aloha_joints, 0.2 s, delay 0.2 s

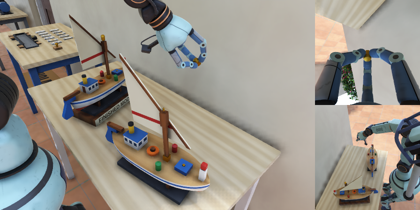R joints 23 -4 120 6 17 -37, 468 -202 365, 59 -26 -76, 81 24 54, 10, tips 0 -13 145, 11 6 145, -12 7 145. Torso joints 278. Base. Camera 6 -574 614, 53 63 -57, 76 -65 -1
[0.409, -0.064, 2.090, 0.108, 0.289, -0.640, 0.07, 0.000, -0.013, 0.145, 0.011, 0.006, 0.145, -0.012, 0.007, 0.145, 0.278, 0.000, 0.000, 0.000]

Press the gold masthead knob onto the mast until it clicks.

[0.573, -0.121, 2.069, 0.095, 0.683, -0.651, 0.11, 0.000, 0.010, 0.131, -0.017, -0.009, 0.124, 0.016, -0.010, 0.123, 0.278, 0.000, 0.000, 0.000]
